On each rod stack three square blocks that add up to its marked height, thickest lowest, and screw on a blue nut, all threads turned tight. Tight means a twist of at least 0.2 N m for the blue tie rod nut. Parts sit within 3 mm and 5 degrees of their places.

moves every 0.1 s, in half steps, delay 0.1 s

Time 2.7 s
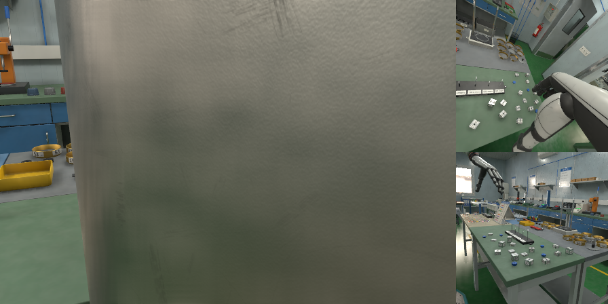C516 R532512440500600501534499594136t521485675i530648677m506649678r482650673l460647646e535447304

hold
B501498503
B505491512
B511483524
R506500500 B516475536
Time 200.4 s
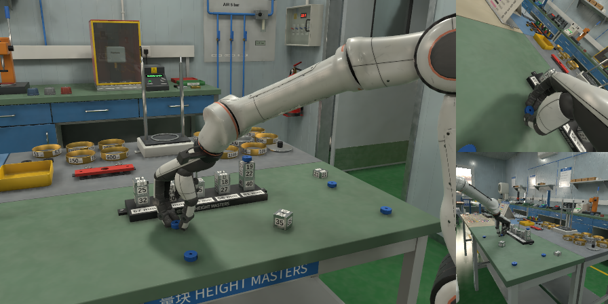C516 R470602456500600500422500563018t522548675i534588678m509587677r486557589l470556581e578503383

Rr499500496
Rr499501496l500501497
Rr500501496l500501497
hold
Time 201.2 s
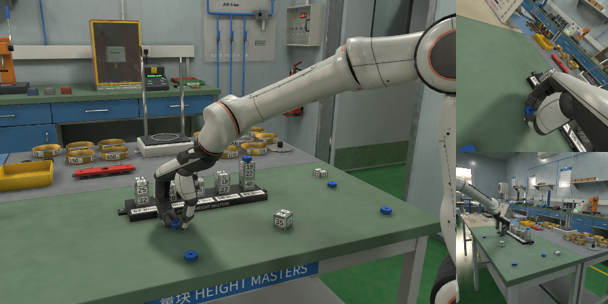C516 R470602456500600500422500563017t522548675i534587678m509587677r486559581l469559573e578503383

R500480500
R500474504r500502499
R491462511
R476440522
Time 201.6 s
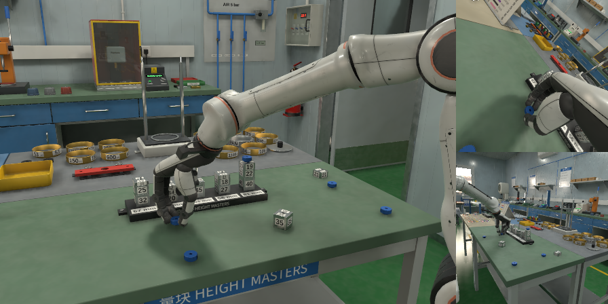C516 R470598457500600500422500563017t522548675i534587678m509587677r486561580l469559572e578503383

R463426535
R453420545
R444426554
R438438560
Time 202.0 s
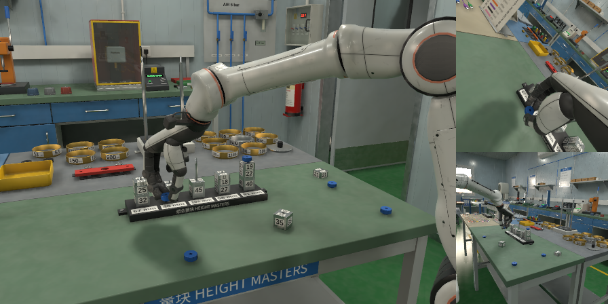C516 R462584464500600500422500563017t521548675i534587678m509587677r486561580l469559572e573505386

R435456562
R442476556
R455494545
R472504528
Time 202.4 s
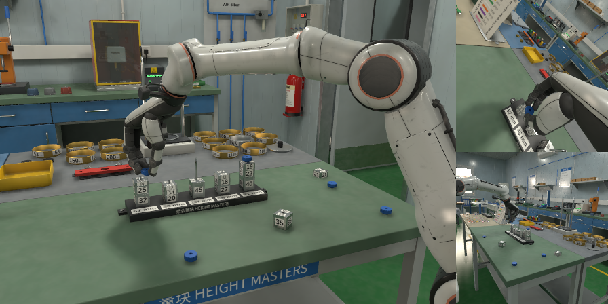C516 R447575478501600499422502563017t521548675i534587678m509587677r486561580l469559572e556514400

R485506513
R496504506
R500502500
hold
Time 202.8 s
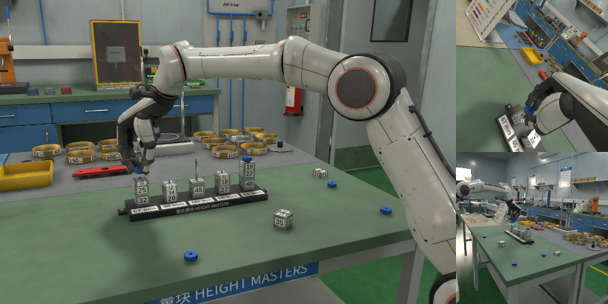C516 R444576481501600500422501563017t521548675i534587678m509587677r486561580l469559572e554516401

hold
hold
hold
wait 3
R504498498500500504500
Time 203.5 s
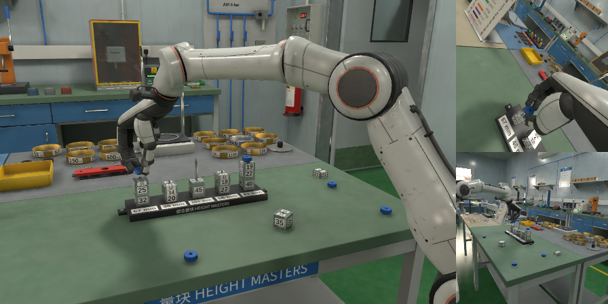C516 R444576481500600500422500563017t521548675i534587678m509587677r486561580l469559572e555516401

R508500499499500508500
R510502499499500508500
R508502499499500508500
R504504498
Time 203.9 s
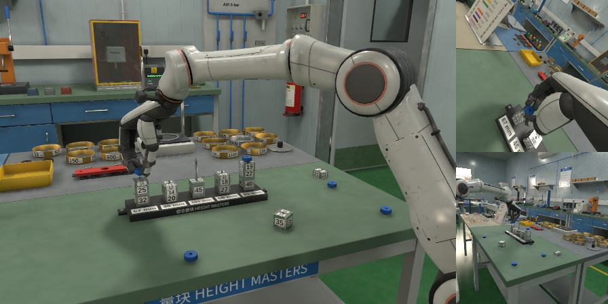C516 R445577481495600499422496562017t521548675i534587678m509587677r486561580l469559572e558514400

R504506500
R502508498
R502508498500502500500t501512497i499492498
R502504498500518500500
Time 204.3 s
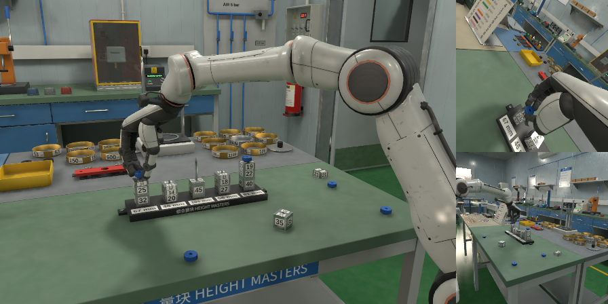C516 R445579481494600500422496563017t521548675i534587678m509587677r486561580l469559572e558514400

R502500498498534500500
R502500498498548500500
R504500500498556500500
R504500500498550498500
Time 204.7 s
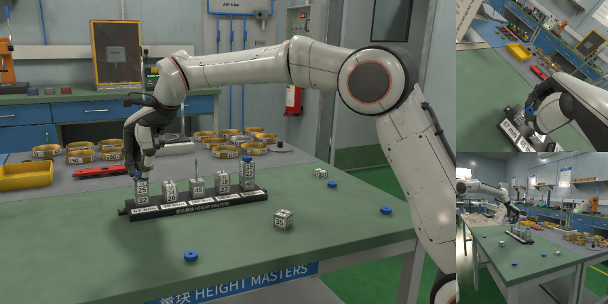C516 R444579481493600499447497585017t521548676i534587678m509586677r486561580l469559572e556514397

R504500500498538498500
R502500500500522498500
hold
R504500500
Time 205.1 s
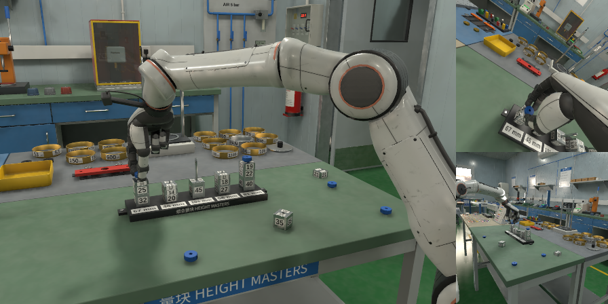C516 R444579481493600500464498593017t521548676i534586678m509586677r486561580l469559572e553515397

hold
Rt501510497i499495498m500496499
Rt500503499i499498499m500499499
Rt500499500i500501500m500501500
Rt500499500i500501500m500501500
Rt500498500i500502500m500502500
hold
R506498500500500498500m500501500
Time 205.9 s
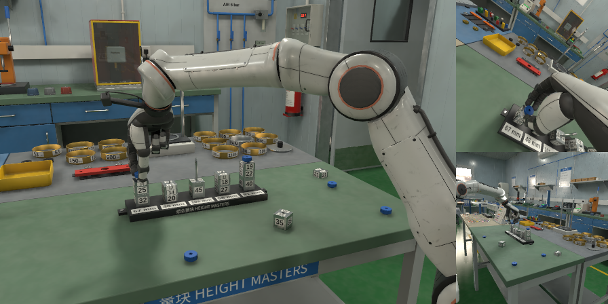C516 R445579481493600500464498593022t521545676i534588678m509587677r486561580l469559572e553515397

R521496510501500492500
R535494521501500488500
R516494523
R483496517500500496500t500499500m500501500r500498503l500499502
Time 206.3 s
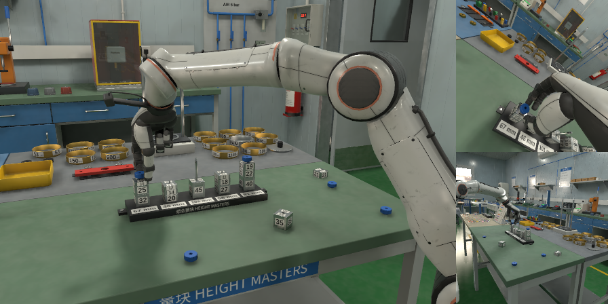C516 R449579484499600500464500593023t521544676i534589678m509588677r486561580l469559572e552516398

R448498494i500501500r500496505l500499505
R434500471t500498501m500502501r500496506l500498504
R452498448t509503501r500497505l500499502
R486498445t511510499r500500503l501500502
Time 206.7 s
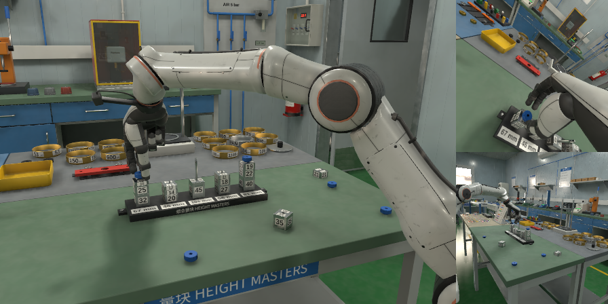C516 R439579481501600500464501593032t517537677i534590678m509590677r486557585l469557577e544522400

R530494474t503503499r500500503l501500502
R556494508t499501500r500500503l501500502
R572498525t498499500m499493498r500500503l500500502
R566500527m498490497r500500503l500500502
